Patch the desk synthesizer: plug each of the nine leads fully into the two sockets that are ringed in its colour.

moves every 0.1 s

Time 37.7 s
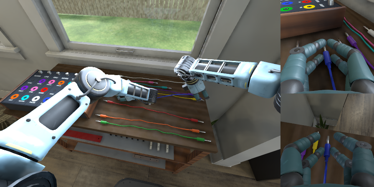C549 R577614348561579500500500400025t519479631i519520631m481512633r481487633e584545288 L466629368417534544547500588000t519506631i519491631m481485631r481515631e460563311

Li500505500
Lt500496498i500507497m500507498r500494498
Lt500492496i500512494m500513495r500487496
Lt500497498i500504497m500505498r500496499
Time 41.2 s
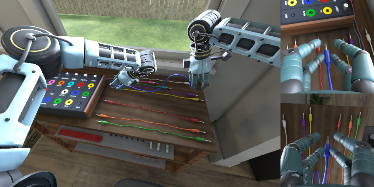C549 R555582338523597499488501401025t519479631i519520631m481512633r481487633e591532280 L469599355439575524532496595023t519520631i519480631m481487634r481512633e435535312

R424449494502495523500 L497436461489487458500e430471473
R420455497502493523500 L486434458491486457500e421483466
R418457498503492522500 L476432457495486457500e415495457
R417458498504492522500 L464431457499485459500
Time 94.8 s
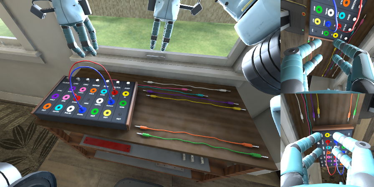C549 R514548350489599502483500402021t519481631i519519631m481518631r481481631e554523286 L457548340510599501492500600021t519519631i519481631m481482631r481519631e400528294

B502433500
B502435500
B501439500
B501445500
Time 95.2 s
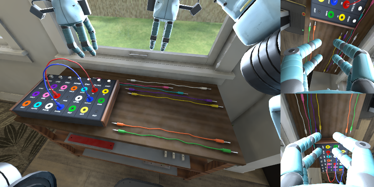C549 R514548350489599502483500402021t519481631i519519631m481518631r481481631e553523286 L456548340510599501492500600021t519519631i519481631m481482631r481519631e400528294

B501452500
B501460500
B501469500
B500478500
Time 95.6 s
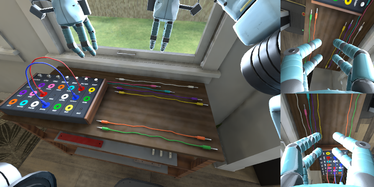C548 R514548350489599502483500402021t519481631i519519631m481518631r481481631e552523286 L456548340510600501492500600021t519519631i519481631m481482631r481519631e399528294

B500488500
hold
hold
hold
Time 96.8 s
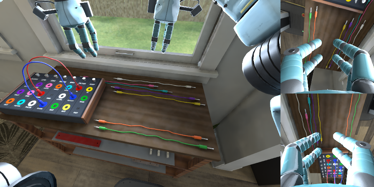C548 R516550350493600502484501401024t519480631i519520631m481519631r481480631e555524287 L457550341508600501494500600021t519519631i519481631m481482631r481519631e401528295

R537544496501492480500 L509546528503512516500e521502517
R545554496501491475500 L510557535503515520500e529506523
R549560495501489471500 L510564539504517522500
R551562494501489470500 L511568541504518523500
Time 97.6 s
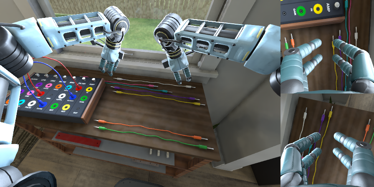C549 R547587348549587510508507401025t519479631i519521631m481520631r481479631e573532288 L462588365466593511529499596021t519519631i519481631m481482631r481519631e422535309

R552563494502489470500 L506536521503510512500
R549561494501489471500 L503521512502506507500
R545557495501490473500
R537546495501491478500
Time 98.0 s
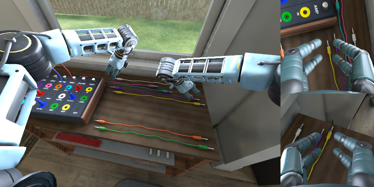C549 R563606347573566518522503402025t519479631i519521631m481520631r481479631e576539289 L463597371457589517537501593021t519519631i519481631m481482631r481519631e429539312

R527533496501494483500
R516519498501496490500
hold
hold
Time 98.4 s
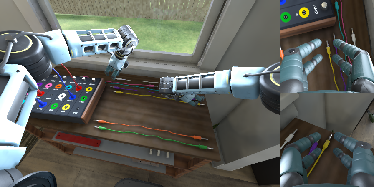C549 R571615346581555523528500404025t519479631i519521631m481520631r481479631e575543290 L463597371457589517537500593021t519519631i519481631m481482631r481519631e429539312

hold
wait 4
R499499500
hold
hold
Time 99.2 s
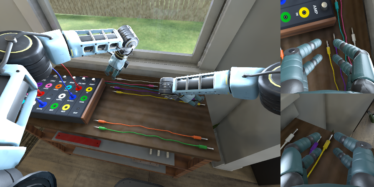C549 R570615346581554523528500404025t519479631i519521631m481520631r481479631e575544291 L463597371457589517537500593021t519519631i519481631m481482631r481519631e429539312

hold
hold
R507507501502501495500
R514515504503502490500
R521527508504503484500
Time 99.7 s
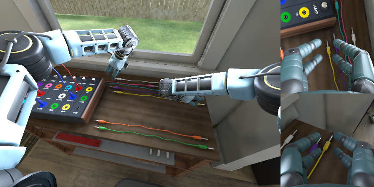C549 R572617347583551523527500404025t519479631i519521631m481520631r481479631e573546291 L463597371457589517537500593021t519519631i519481631m481482631r481519631e429539312

R524533509505503482500
R519533507504502486500e483544504
R512528503503501491500e489537501
R505518500
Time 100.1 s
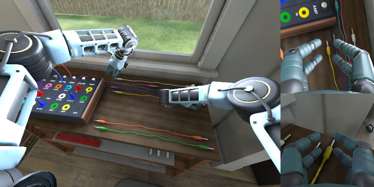C549 R579627350591536522524500403025t519479631i519521631m481520631r481479631e568558293 L463598371457589517537500593021t519519631i519481631m481482631r481519631e429539311

R502510499
hold
hold
hold
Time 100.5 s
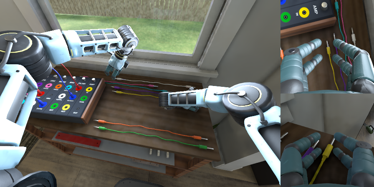C549 R579629350591534522524500403025t519479631i519521631m481520631r481479631e567561293 L463597371457589517537500593021t519519631i519481631m481482631r481519631e429539312

hold
hold
Rt500502500i500497500m500497500r500503500
Rt500505500i500495500m500495500r500505500
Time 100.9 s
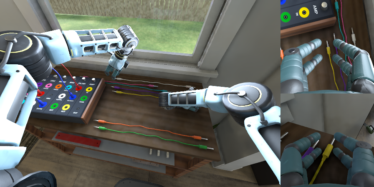C549 R579629350591534522524500403025t519480631i519520631m481520631r481480631e567561293 L463597371457589517537500593021t519519631i519481631m481482631r481519631e429539312

Ri500495500m500495500r500505500
Rt500505500i500495500m500495500r500505500
Rt500505500i500495500m500495500r500505500
Rt500505500i500495500m500495500r500505500
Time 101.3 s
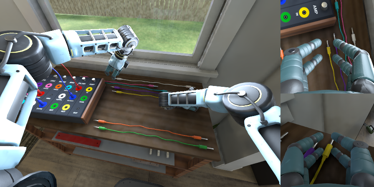C549 R579629350591534522524500403013t519486631i519515631m481515631r481485631e567561293 L463597371457589517537500593021t519519631i519481631m481482631r481519631e429539312

Rt500505500i500495500m500499500r500501500
Rt500505500i500495500m500500499r500500499
Rt500505500i500495500m500500499r500500499
Rt500505500i500495500
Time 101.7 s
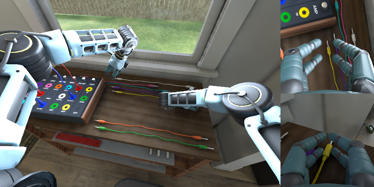C549 R579629350591534522524500403001t519492631i519509631m481515631r481485631e567561293 L463597371457589517537500593021t519519631i519481631m481482631r481519631e429539312

Rt500501499i500498499m500497499r500503499
Rt500510494i500483491m500481492r500519492
Rt500522485i500467475m500463477r500536477
Rt500530477i500458460m500454461r500545462
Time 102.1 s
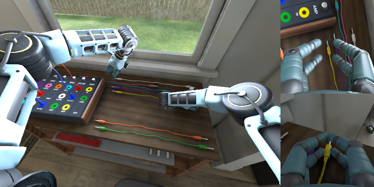C549 R579629350591534522524500403000t519495629i519505630m481513631r481488630e567561293 L463597371457589517537500593021t519519631i519481631m481482631r481519631e429539312

Rt500524484i500464470m500460471r500539472
Rt500517489i500471479m500467479r500531480
Rt500511493i500479486m500475486r500524487
Rt500505497i500488492m500483492r500515493
Rt500498500i500498498m500493497r500506498
Rt500496501i500502500m500496499r500502500
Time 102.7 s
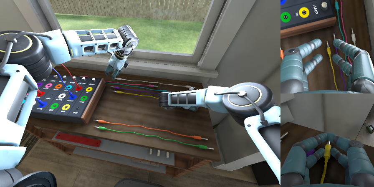C549 R579629350591534522524500403000t519494629i519506629m481513631r481488630e567561293 L463597371457589517537500593021t519519631i519481631m481482631r481519631e429539312

Ri500502500
R501495499
R501490499t500509496i500487493m500481491r500518492
R501488499t500523486i500468476m500463475r500537475
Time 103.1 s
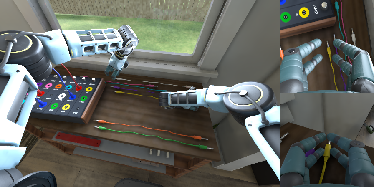C549 R579628350591534522524500403000t519492629i519506629m481513631r481487631e567560293 L463597371457589517537500593021t519519631i519481631m481482631r481519631e429539312

Rt500530476i500460460m500454457r500546458
R500496498t500524483i500467471m500459468r500540468
Rt500517488i500474479m500465476r500534477
Rt500511493i500481487m500473484r500526485
Rt500505497i500490493m500481490r500518491
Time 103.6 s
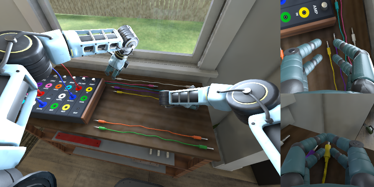C549 R579626350591534522524500403000t519494627i519504627m481512630r481489630e568559293 L463597371457589517537500593021t519519631i519481631m481482631r481519631e429539312

Rt500499500i500499499m500490496r500509496
Rt500482504i500519504m500496501r500503502
Rt500484503m500493501r500506501
Rm500491501r500509501
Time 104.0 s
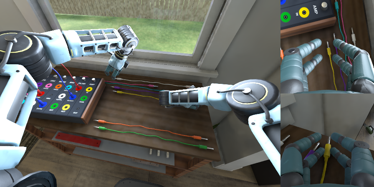C549 R579626350591534522524500403023t519479631i519518630m481513633r481487633e568559293 L463597371457589517537500593021t519519631i519481631m481482631r481519631e429539312

Rt500497501i500507501m500488499r500512499
Rm500485495r500515496
Ri500499500m500483492r500517492
Rt500501500m500487494r500512494
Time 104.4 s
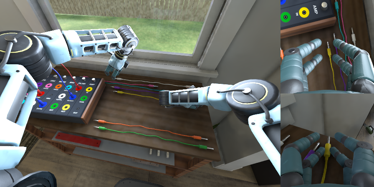C549 R579626350591534522524500403027t519478631i519522631m481513634r481488634e568559293 L463597371457589517537500593021t519519631i519481631m481482631r481519631e429539312

Rt500499500i500499500
Rt500498500
Rt500497500
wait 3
R500495499499500505500 L504505497502500504500
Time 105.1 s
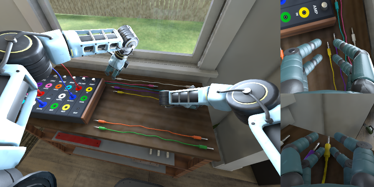C549 R579626350591534522524500403029t519475631i519521631m481512634r481488633e568559293 L463597371457589517537500593021t519519631i519481631m481482631r481519631e429539312

R500490499497500511500 L508511496504500509500
R501483500495500519500 L514522493507500517500
R501478499494500526500 L519530492509500524500
R500474500493500531500 L522536490511500528500
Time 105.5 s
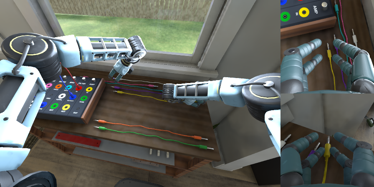C549 R579623350584550520524500403029t519475631i519521631m481512634r481488633e575552291 L466603370444580522537501593021t519519631i519481631m481482631r481519631e437541313

R499472500493500532500 L523536490512500528500
R499475500494500527500 L520530491511501523500
R499480500495500521500 L515522492508501517500
R499488500497500513500 L508513495505501510500
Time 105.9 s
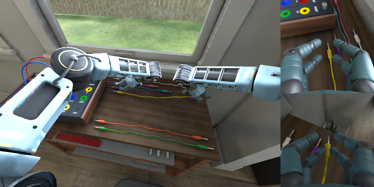C549 R578616350564575516524500403029t519475631i519521631m481512634r481488633e587544286 L472613368425559530537500593021t519519631i519481631m481482631r481519631e454550313

hold
hold
hold
hold
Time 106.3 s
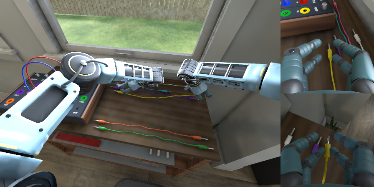C549 R578614350560579515524500403029t519475631i519521631m481512634r481488633e589543285 L473615367423555532538500593021t519519631i519481631m481482631r481519631e456552313

hold
hold
hold
L498499499
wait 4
